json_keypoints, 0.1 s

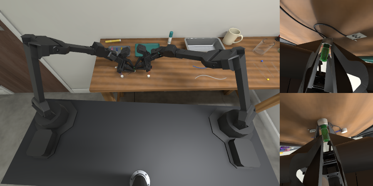R 403 58 38, -6 78 -63, -100 -8 0, 10. L 404 69 18, -6 -79 -61, 100 -8 0, 16. Camera -140 3 640, 50 2 -86, 5 -100 0
{"right": {"points": [410.7, -35.2, 113.3, 418.5, 59.3, 38.3, 388.1, 56.9, 38.3]}, "left": {"points": [411.1, 163.7, 91.2, 421.5, 67.7, 17.7, 385.6, 70.6, 17.6]}}

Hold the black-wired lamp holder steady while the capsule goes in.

{"right": {"points": [410.9, -35.4, 113.3, 424.7, 59.6, 38.3, 382.4, 56.2, 38.2]}, "left": {"points": [411.3, 163.9, 91.3, 416.7, 68.2, 17.8, 390.8, 70.4, 17.8]}}
